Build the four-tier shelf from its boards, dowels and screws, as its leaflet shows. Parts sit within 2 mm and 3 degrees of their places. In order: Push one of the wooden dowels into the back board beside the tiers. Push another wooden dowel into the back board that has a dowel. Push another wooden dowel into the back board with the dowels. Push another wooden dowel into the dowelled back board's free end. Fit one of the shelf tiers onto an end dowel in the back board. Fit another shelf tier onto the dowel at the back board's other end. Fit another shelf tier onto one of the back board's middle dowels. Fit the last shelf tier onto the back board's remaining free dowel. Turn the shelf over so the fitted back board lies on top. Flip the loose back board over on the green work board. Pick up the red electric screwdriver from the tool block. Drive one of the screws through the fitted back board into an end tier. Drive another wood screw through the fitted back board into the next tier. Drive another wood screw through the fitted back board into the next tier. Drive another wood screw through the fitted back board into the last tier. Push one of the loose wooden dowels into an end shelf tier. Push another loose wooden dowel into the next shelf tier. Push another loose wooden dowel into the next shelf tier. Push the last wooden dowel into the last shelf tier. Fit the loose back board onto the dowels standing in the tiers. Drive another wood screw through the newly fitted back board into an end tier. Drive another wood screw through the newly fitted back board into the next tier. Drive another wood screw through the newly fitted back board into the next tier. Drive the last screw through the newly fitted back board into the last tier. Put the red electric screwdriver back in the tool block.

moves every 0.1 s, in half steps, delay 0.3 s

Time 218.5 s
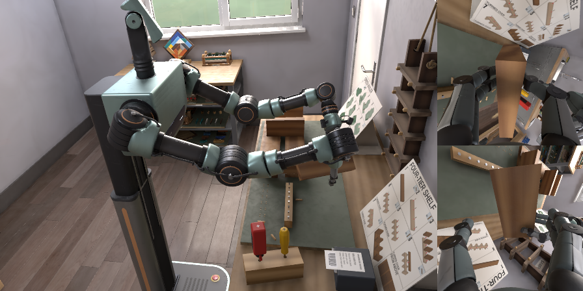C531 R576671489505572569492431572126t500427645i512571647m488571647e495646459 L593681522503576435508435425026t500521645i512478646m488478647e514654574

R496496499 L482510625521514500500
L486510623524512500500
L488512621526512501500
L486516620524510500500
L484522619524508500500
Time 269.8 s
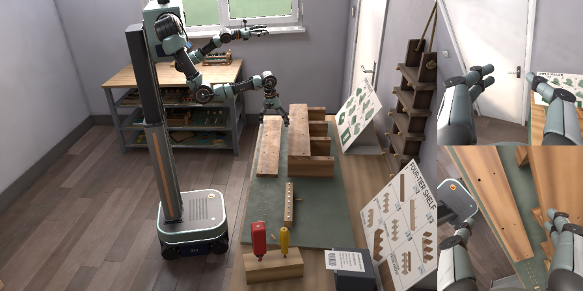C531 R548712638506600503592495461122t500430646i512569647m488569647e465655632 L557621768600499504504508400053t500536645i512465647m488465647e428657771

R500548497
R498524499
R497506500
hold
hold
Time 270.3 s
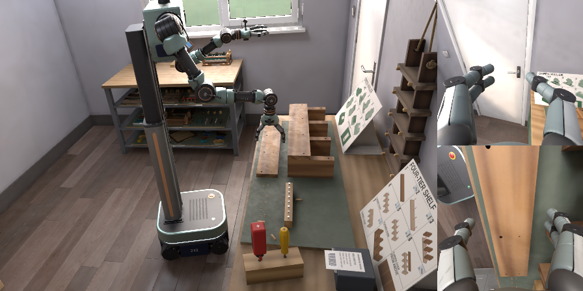C531 R546732637499600500598501481122t500430646i512569647m488569647e469653633 L558621768600499504504508400053t500536645i512465647m488465647e428657771

hold
hold
hold
R497508500
R497520500500498500500
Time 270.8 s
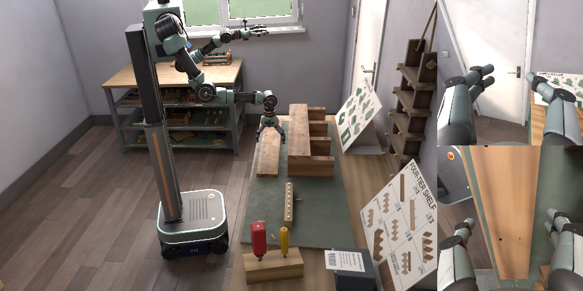C531 R546732637500600500598500480122t500430646i512569647m488569647e469653633 L558621768600499504504508400053t500536645i512465647m488465647e428657771

R499526502
R500528500
R500524500
R497522500
R497514500
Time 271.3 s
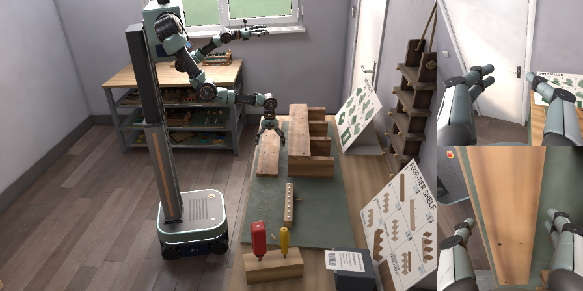C531 R546737637500600500598500481122t500430646i512569647m488569647e471652634 L558621768600499504504508400053t500536645i512465647m488465647e428657771

R498508499
R498502499
hold
hold
Rt500505500i500495500m500495500
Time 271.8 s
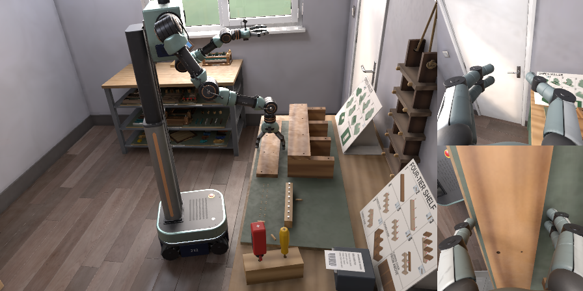C531 R546741637500600500598500481122t500430646i512569647m488569647e473651634 L558621768600499504504508400053t500536645i512465647m488465647e428657771

hold
Rt500504500i500495500m500495500
Rt500503500i500495500m500495500
Ri500495500m500495500
Rt500502500i500495500m500495500
Rt500503500i500495500m500495500
Rt500503500i500495500m500495500
Rt500504500i500495500m500495500
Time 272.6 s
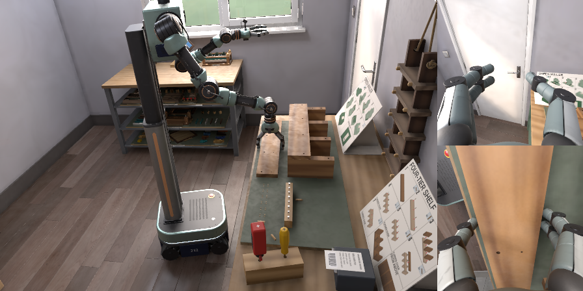C531 R546741637500600500598500481106t500437646i512560647m488560647e473651634 L558621768600499504504508400053t500536645i512465647m488465647e428657771

Rt500504500i500495500m500495500
Rt500502500i500501500m500501500
Rt500513501i500489501m500489501
Rt500529500i500477500m500477500
Rt500541496i500467498m500467498
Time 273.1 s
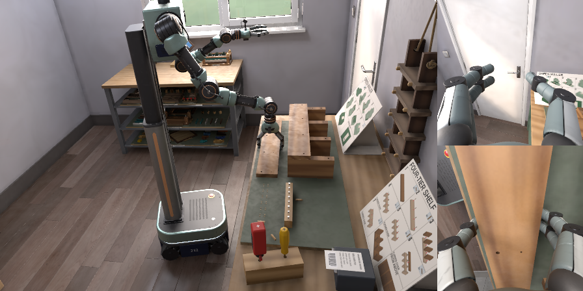C531 R546741637500600500598500481095t500442646i512554647m488554647e473651634 L558621768600499504504508400053t500536645i512465647m488465647e428657771

hold
Rt500542494i500467496m500467496
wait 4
R500484500 L497498497499502502500t500509501i500491500m500491500
R499468502498500499500 L498498493496506505500t500517501i500483500m500483500
R500442506498498496500 L498498487492512506500t500524500i500476500m500476500
R498420514501496493500 L495498485489516509500t500526500i500474500m500474500
R498400527502492486500 L493498481485520514500t500519500i500479500m500481500
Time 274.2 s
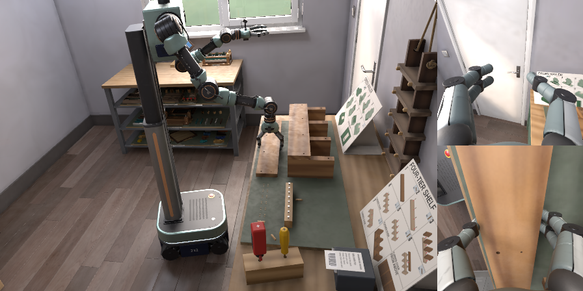C531 R546739637500600500598500481093t500443646i512553647m488553647e471652634 L558621767600500503502507400069t500544646i512458647m488458647e429657772

R494392540503486479500 L494498476483522517500t500511500i500488499m500488499
R493390544505480473500 L494498474484524518500t500506499
R496392541509478471500 L495498472486524519500
R500402537512476471500 L496496470486524519500t500501500
R502412534514474472500 L496498470484522518500
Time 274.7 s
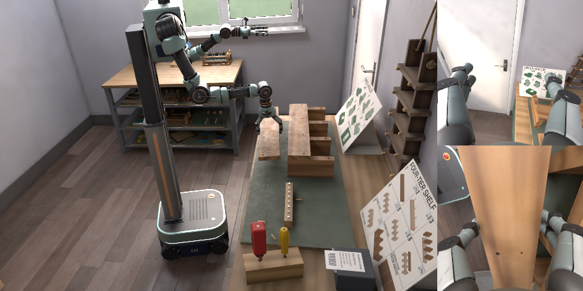C531 R546716645515599502599486491093t500443645i512553647m488553646e458657638 L557622761598512484485494401124t500571646i512429647m488430647e431653783

R505422534515472473500 L496498470484522518500
R507430532517470475500 L496498470486524519500
R509436529517470475500 L495496472486524519500
R509440529515470476500 L495496475484522518500
R511440530515470476500 L495496475483522520500
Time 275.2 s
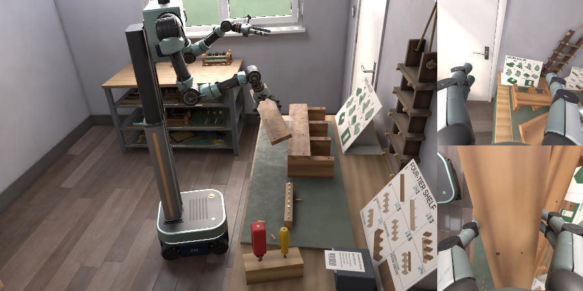C531 R548694655536591519592462511093t500443645i512553647m488553646e449658639 L557622753589524462468477408126t500572646i512429647m488429646e438648792

R511438530517470475500 L495496475483524520500
R511438530518472473500 L495496475484524518500
R508438531517472475500 L495496475484524518500
R508436531517472475500 L495496475484524518500
R508434531515472473500 L497498476483524517500
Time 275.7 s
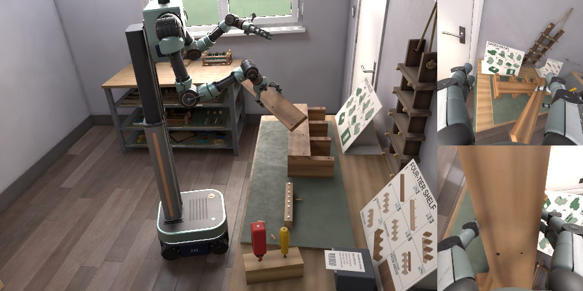C531 R551680663547578541576440527093t500443645i512553647m488553646e448659634 L556622747575532442456458421126t500572646i512429647m488429646e446645794

R508434531515470473500 L496498478483524517500
R507436532515472473500 L494498476483522517500
R507436532515472473500 L494498476483522517500
R505434534516472472500 L496498478483524517500
R505436534515472473500 L496498478484524515500
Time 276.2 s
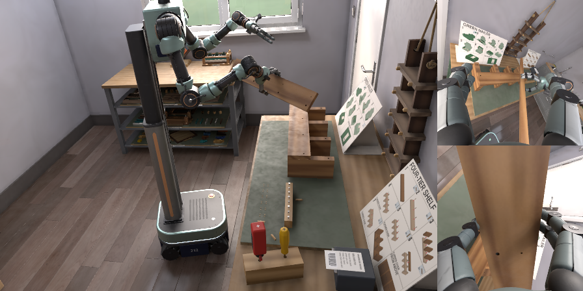C531 R554664672550560562551422535093t500442645i512553647m488553646e451658629 L556622740555532423449440439126t500572646i512429647m488429646e455644791

R505440534515472473500 L496498478484524515500
R508436533516472472500 L496498478483524517500
R507440532515472473500 L497496479484524518500
R507438532515472473500 L497496476484524518500
R507438532516472472500 L497498476484524515500
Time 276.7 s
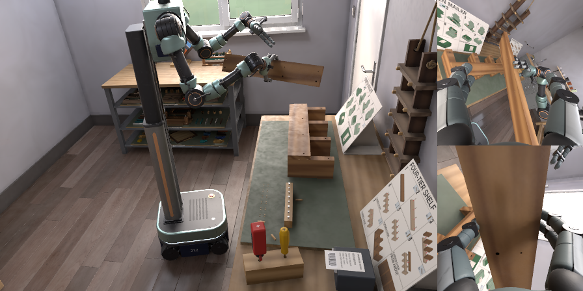C531 R557648682544539581521408533093t500442645i512552647m488552646e458657628 L555622734533525409448424460126t500572646i512429647m488429646e465643785

R509438532518474473500 L496500478484524515500
R508438533518474473500 L496498478483524517500
R507436535516474472500 L496498478483524517500
R505438534515474473500 L496498478483522517500
R505444528512476476500 L494498479485520514500
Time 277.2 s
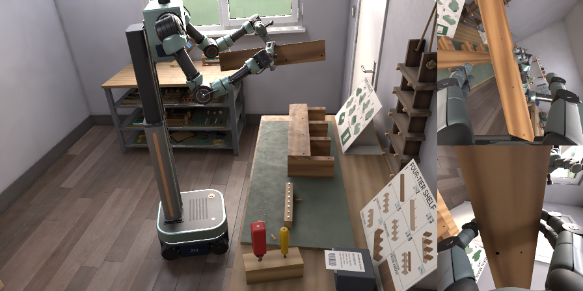C531 R559633691530518594491403521093t500442645i512552646m488552646e468653631 L554621728509515401455412483126t500572646i512429647m488429646e474641777

R502452523511480481500 L494498482488516511500
R498462517510486485500 L493498486491512508500
R496472510508490491500 L495498490493508508500
R495482506
R496490502501498498500 L495496496499502502500
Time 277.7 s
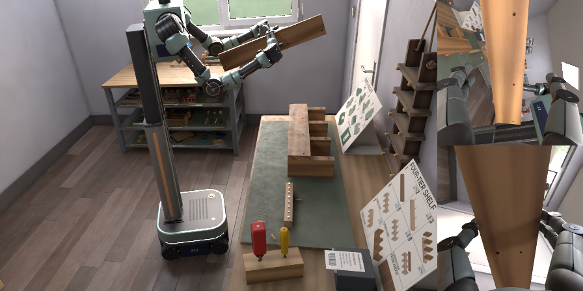C531 R561620698513503599468405507093t500442645i512552646m488552646e479648635 L554621724491502400464407501126t500572646i512429647m488429646e481638771

hold
hold
hold
hold
hold
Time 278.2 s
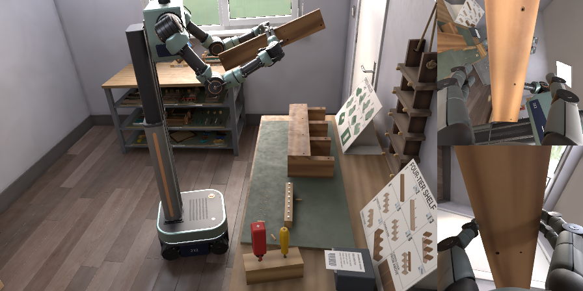C531 R561618699510501599466406504093t500442645i512552646m488552646e480647636 L553621723489500401466406504126t500572646i512429647m488429646e482637770

L494498500
hold
L494496500
hold
hold
L494500482
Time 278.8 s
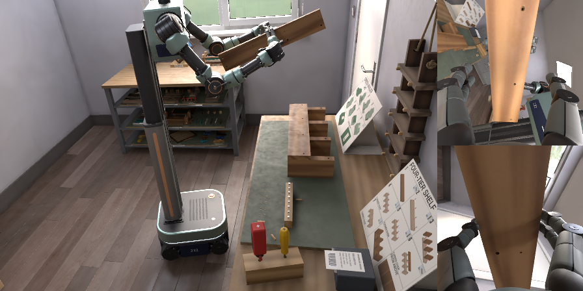C531 R561618699510501599466406505093t500442645i512552646m488552646e480647636 L553621723489500401466406504126t500572646i512429647m488429646e482637770

L493502465
L492502454500500497500
L494502449
L494500449
L491500450
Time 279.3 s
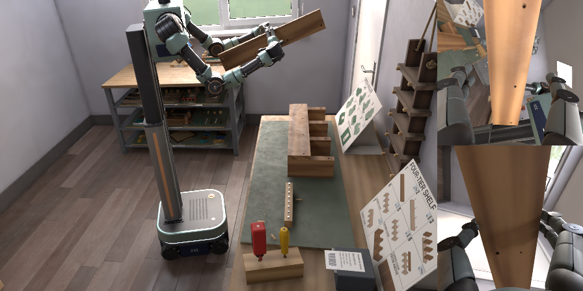C531 R561618699510501599466406505093t500442645i512552646m488552646e480647636 L553622718489500401466406504126t500572646i512429647m488429646e481639766

L491498458
L493498465
L493496475
L494498482
L495498490
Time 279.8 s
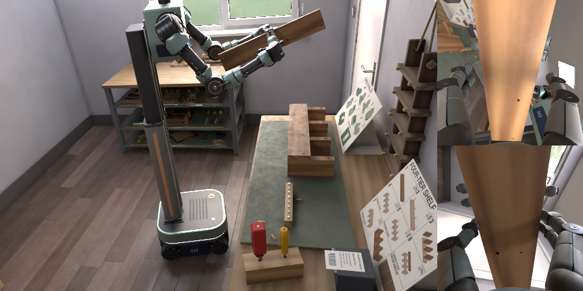C531 R561618699510501599466406505093t500442645i512552646m488552646e480647636 L552622706489500401465406504126t500572646i512429647m488429646e480641758

hold
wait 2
Lt500496499i500505500m500505500
hold
Lt500496500i500505500m500505500
Lt500496500i500505500m500505500
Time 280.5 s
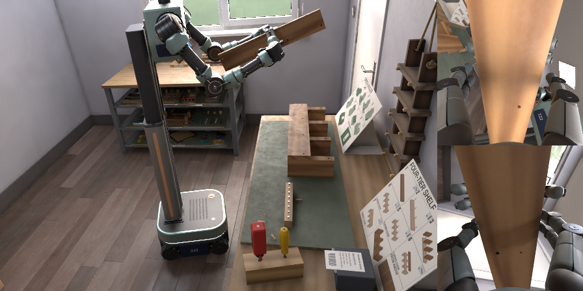C531 R561618699510501599466406505093t500442645i512552646m488552646e480647636 L551622704489500401465406504123t500571646i512430647m488431647e480641756

Li500505500m500505500
Lt500497500i500505500m500505500
Lt500497500i500505500m500505500
Lt500497500i500505500m500505500
Rt500544495i500469497m500469497 Lt500497500i500505500m500505500
Lt500496500i500505500m500505500
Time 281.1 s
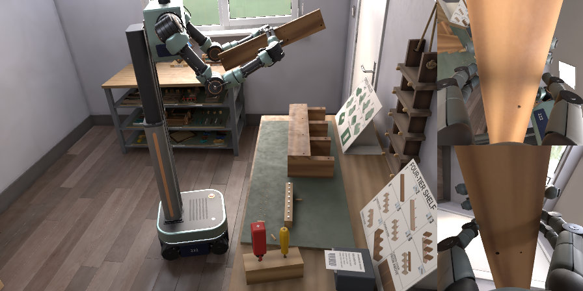C531 R561618699510501599466406505093t500442645i512552646m488552646e480647636 L551622704489500401465406504107t500564646i512440647m488440647e480641756

Lt500496500i500499500m500500501
Lt500496500i500499500m500499500
Lt500495501i500506501m500506501
Lt500480501i500519501m500520500
Lt500466498i500530499m500531499
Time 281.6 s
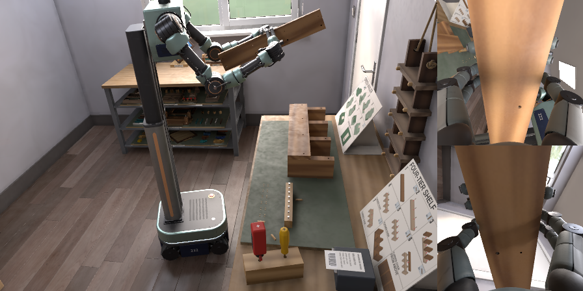C531 R561618699510501599466406505093t500442645i512552646m488552646e480647636 L551622704489500401465406504097t500558646i512443647m488443647e480641756

Lt500460496i500532498m500533498
Lt500459494i500533497m500534497
hold
hold
Lt500460495
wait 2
B500498497
B501492490
B502482478
B503472466
B503462454
